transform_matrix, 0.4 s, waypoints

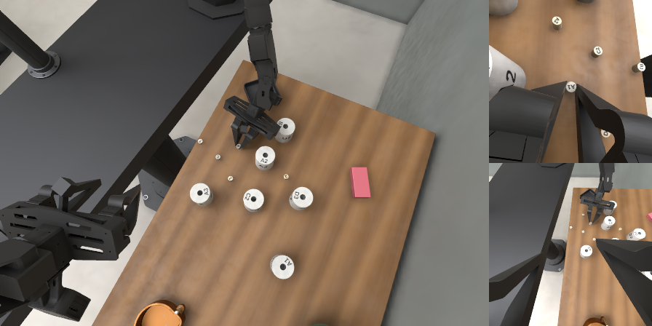R 311 -137 306, -18 64 -75, 91 40 12, 66. L 355 114 17, -5 -54 -84, -100 9 0, 12. Camera 521 -93 676, -18 24 -95, 84 54 -3
right matrix: -0.374 0.910 -0.178 0.311 0.663 0.396 0.635 -0.137 0.649 0.120 -0.752 0.306; gripper: 0.066
left matrix: -0.080 -0.996 -0.050 0.355 -0.838 0.094 -0.537 0.114 0.540 -0.001 -0.842 0.017; gripper: 0.012

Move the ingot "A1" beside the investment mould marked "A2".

right matrix: -0.373 0.910 -0.178 0.310 0.663 0.396 0.635 -0.137 0.649 0.119 -0.751 0.306
left matrix: -0.077 -0.996 -0.049 0.356 -0.840 0.091 -0.536 0.113 0.538 0.000 -0.843 0.015; gripper: 0.024
